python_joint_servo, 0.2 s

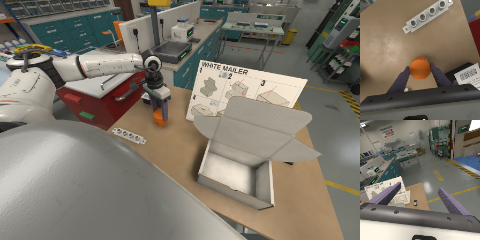R joints 1 67 60 141 -93 87 50, 396 -354 409, 91 18 -38, 2 -92 -39, 128. L joints 80 73 -85 106 -94 87 -155, 420 388 66, 0 0 -100, 13 99 0, 69. Torso joints 338. Base. Head 37 48. Camera 133 48 506, 53 40 -74, 60 -80 0
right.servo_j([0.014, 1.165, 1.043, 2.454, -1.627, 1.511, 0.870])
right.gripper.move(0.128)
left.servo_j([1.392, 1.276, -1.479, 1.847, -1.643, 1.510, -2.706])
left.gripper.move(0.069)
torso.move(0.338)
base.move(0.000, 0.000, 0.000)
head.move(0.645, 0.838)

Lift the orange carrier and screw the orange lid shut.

right.servo_j([-0.005, 1.026, 0.988, 2.453, -1.496, 1.467, 0.619])
right.gripper.move(0.088)
left.servo_j([1.447, 1.280, -1.423, 1.868, -1.595, 1.612, -2.341])
left.gripper.move(0.059)
head.move(0.645, 0.836)
